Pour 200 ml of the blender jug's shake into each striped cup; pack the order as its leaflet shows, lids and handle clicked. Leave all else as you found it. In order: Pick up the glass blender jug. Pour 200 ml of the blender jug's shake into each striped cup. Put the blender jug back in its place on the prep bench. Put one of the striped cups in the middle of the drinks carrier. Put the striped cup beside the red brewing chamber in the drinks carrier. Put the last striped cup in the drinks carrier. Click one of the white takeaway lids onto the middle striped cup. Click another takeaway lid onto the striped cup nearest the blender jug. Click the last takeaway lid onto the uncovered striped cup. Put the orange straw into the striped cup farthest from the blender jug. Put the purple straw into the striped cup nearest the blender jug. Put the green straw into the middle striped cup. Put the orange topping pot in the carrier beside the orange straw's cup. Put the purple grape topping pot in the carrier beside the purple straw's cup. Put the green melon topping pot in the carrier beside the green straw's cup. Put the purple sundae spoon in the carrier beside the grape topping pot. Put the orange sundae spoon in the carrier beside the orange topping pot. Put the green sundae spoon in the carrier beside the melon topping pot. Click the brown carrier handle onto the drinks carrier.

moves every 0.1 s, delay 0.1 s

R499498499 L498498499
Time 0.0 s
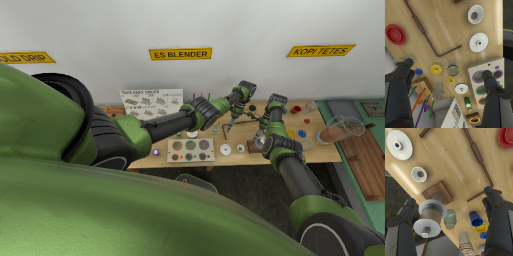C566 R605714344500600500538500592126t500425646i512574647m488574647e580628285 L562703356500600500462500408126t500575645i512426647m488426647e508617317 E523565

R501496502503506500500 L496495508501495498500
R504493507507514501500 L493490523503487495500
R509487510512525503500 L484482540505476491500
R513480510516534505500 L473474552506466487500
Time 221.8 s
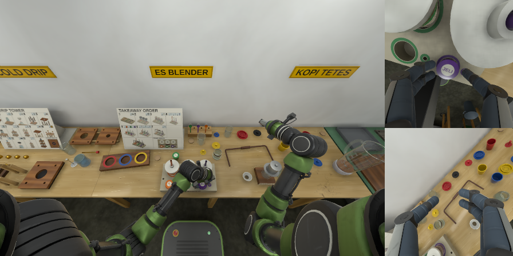C552 R591633354525574563576525440038t500472646i512527647m488527647e561658255 L514703314501600501596499527062t500540645i512461647m488461647e443659241 E500552

L462445517508501490500
L456449529506499492500
L457460544500498498500
L461470556495498504500
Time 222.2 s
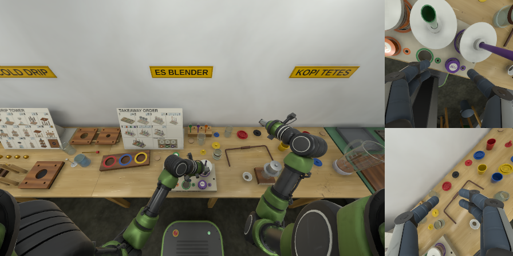C552 R591633354525573563576525441038t500472646i512527647m488527647e561658256 L504687319511599509596487525071t500545645i512457647m488456647e441659238 E500552

L468484565493499508500
L472495569493501509500
L472511567495501507500
L468523560498500504500
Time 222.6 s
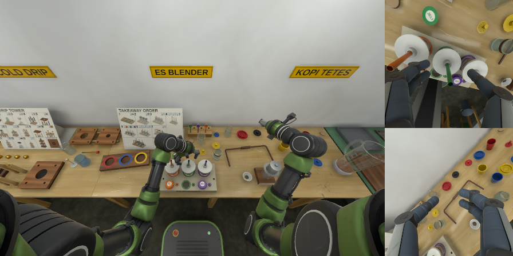C552 R591633354525574563576525440038t500472646i512527647m488527647e561658255 L491680343504600501596495527071t500545645i512456647m488456647e449657263 E500552

L462536546500494502500
L459542532501490501500
L464540518501487501500
L472533508501487502500
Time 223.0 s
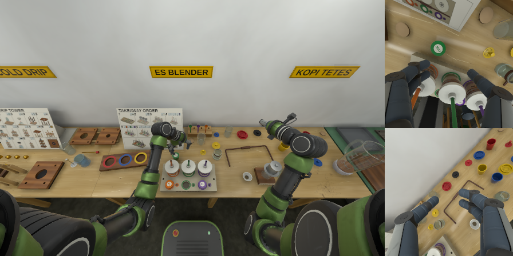C552 R591633354525573563576525440038t500472646i512527647m488527647e561658255 L478691359502600500594498533071t500545645i512456647m488456647e448655269 E500552

L484520502
hold
hold
hold
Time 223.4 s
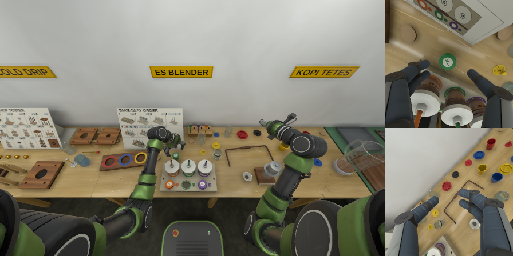C552 R591633354525574563576525440038t500472646i512527647m488527647e561658255 L472698360500600500591500542071t500545645i512456647m488456647e447656268 E500552

hold
hold
hold
L499507498500499500500t500494500i500505500m500505500
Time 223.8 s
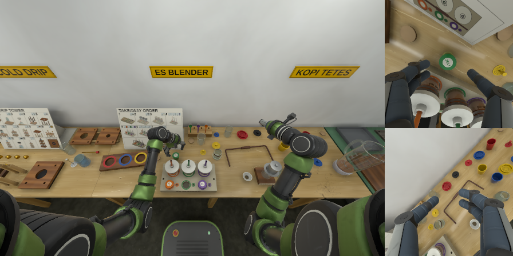C552 R591633354525574563576525440038t500472646i512527647m488527647e561658255 L473698360500600501591500542071t500545645i512456647m488456647e447656268 E500552

L500516498499499500500
L500524498i500505500m500505500
L500527499t500495500i500505500m500505500
L500525499t500495500i500505500m500505500
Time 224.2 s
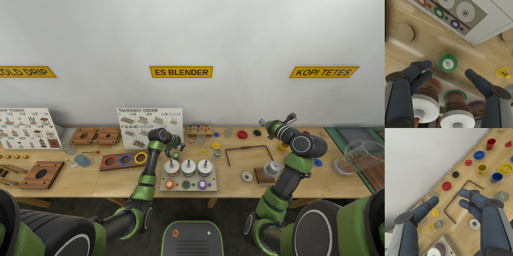C552 R591633354525574563576525440038t500472646i512527647m488527647e561658255 L473704360500600500590500543061t500539645i512461647m488461647e447656267 E500552

L500521499t500495500i500505500m500505500
L500515498t500495500i500505500m500505500
L500510499t500495500i500505500m500505500
Lt500496500i500505500m500505500
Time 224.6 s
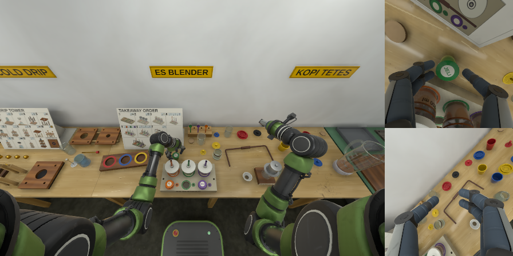C552 R591633354525574563576525440038t500472646i512527647m488527647e561658255 L473711360500600499590500543050t500533645i512467647m488466647e447656267 E500552

L499502499t500496500i500505500m500505500
Lt500496500i500505500m500505500
Lt500496500i500505500m500505500
Lt500496500i500505500m500505500
